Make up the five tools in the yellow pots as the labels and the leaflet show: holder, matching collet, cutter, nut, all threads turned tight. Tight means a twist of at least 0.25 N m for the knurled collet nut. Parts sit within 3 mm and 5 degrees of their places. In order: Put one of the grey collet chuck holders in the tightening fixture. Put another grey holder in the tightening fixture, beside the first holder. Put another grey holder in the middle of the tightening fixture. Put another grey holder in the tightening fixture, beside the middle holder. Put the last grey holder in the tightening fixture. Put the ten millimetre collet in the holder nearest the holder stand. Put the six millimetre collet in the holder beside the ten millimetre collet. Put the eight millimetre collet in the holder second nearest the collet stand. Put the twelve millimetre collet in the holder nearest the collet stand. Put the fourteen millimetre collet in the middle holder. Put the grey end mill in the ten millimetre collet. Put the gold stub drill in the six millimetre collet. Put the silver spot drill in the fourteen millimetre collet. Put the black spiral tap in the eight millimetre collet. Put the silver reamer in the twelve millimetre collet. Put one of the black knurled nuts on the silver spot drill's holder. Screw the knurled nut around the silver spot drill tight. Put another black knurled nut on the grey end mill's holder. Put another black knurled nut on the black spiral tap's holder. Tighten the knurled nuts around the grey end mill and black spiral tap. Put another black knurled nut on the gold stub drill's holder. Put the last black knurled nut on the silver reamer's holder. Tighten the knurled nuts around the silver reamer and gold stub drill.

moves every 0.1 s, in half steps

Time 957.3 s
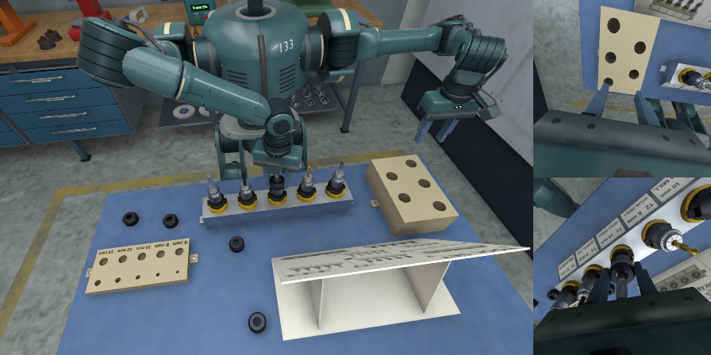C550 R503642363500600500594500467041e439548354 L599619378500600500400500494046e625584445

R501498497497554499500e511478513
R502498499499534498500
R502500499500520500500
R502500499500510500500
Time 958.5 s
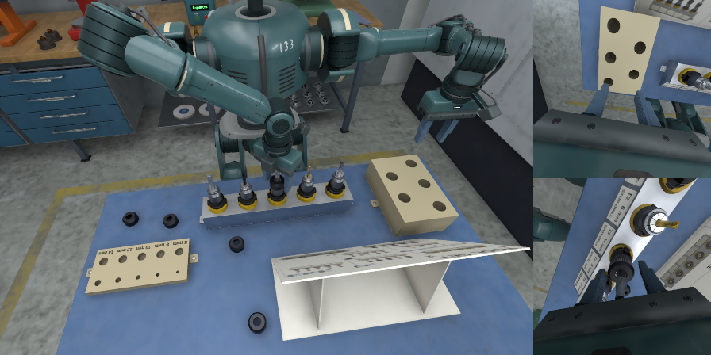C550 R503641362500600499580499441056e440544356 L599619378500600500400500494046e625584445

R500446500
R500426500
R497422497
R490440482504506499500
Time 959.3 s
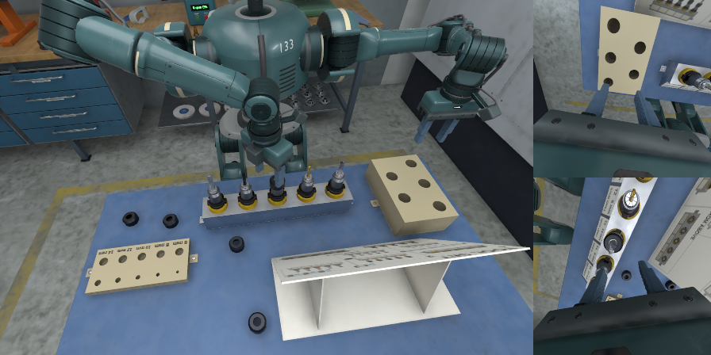C550 R497625353505600504569500427056e425542358 L599619378499600500400499494046e625584445

R466536437508532491500
R464540432507532489500
R466546423506536487500
R469548415506536487500
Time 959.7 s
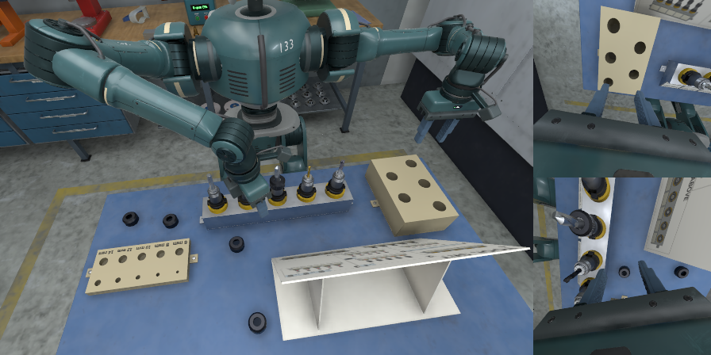C550 R491633340513599508551500414056e416550355 L599619378499600500400499494046e625584445

R474550412504538488500
R484550408504538488500
R492550408502538487500
R500550405502538487500
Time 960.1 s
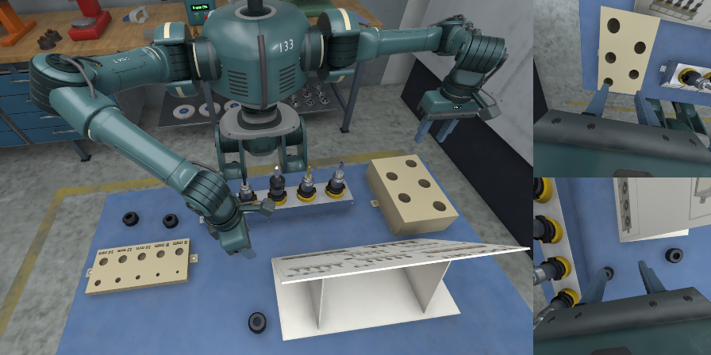C550 R486645318526596506521500402056e413562351 L599619378500600500400500494046e625584445

R508548404501538485500
R514546409499536485500
R517544412497536486500
R517544414497538484500
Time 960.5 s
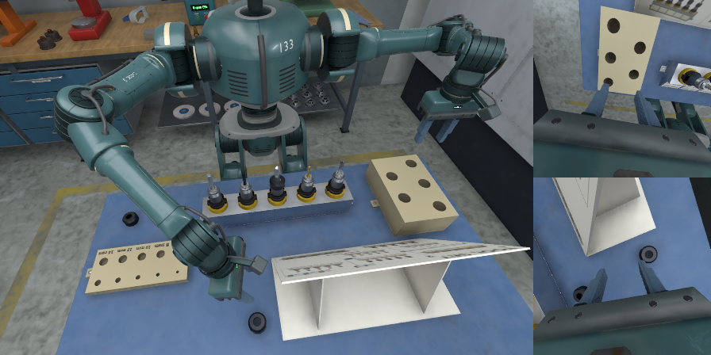C550 R488655298536593498494500400056e418574347 L599619378500600500400500494046e625584445

R516544421497536486500
R512540443497524491500
R511530465496514495500
R507514483
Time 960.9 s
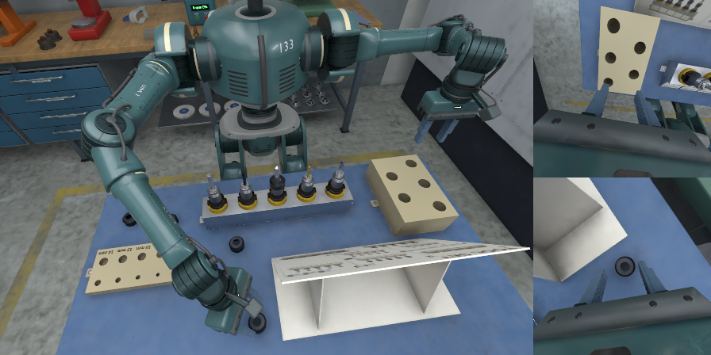C550 R490663286542590490476500403056e424584345 L599619378500600500400500494046e625584445

hold
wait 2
R500500500
hold
hold
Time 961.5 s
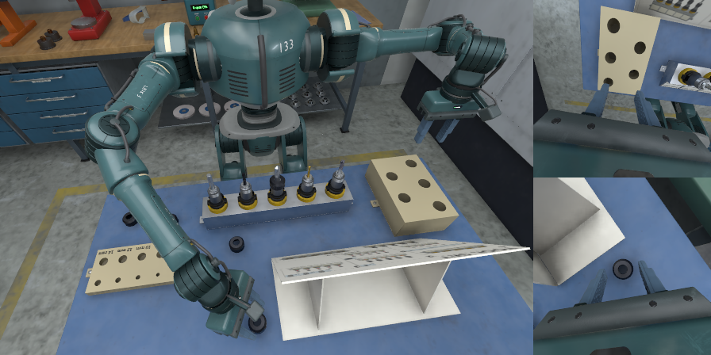C550 R491664285542590488474499403056e424584345 L599619378500600500400500494046e625584445

R504516499
R506534500
R506544500
R504540499
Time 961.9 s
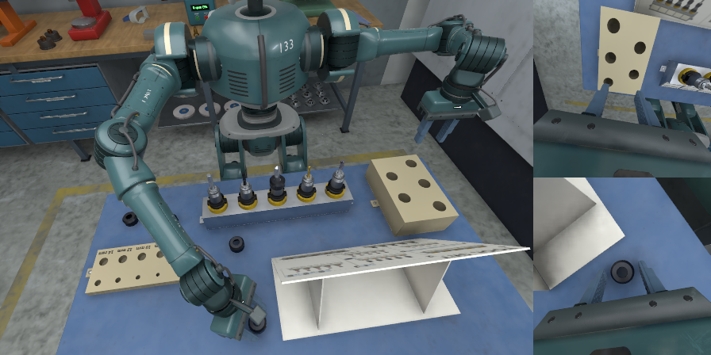C550 R492670285542590489474500403056e426588345 L599619378500600500400500494046e625584445

R500526500
hold
R500500500
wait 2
R500500500500500500474
